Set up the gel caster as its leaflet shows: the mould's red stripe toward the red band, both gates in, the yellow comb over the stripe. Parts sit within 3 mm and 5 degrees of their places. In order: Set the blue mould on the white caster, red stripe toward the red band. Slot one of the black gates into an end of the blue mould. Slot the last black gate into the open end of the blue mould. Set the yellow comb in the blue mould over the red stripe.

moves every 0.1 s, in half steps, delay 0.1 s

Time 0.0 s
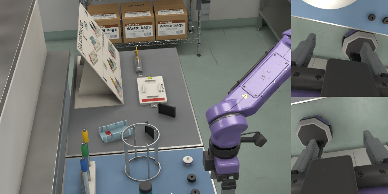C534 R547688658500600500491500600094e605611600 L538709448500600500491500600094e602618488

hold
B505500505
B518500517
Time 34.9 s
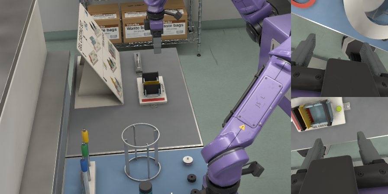C534 R503723661500600500493500600070e552617615 L533709420500600500471500596094e587618472

hold
hold
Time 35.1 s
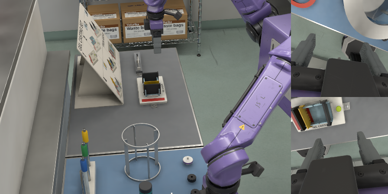C534 R503723661500600500493500600070e552617615 L533709420500600500471500596094e587618472

hold
hold
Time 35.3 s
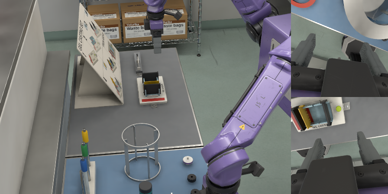C534 R503723661500600500493500600070e552617615 L533709420500600500471500596094e587618472

hold
hold
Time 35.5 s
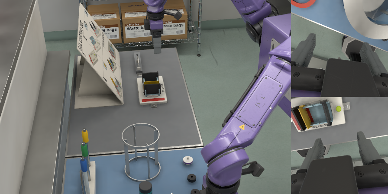C534 R503723661500600500493500600070e552617615 L533709420500600500471500596094e587618472

done
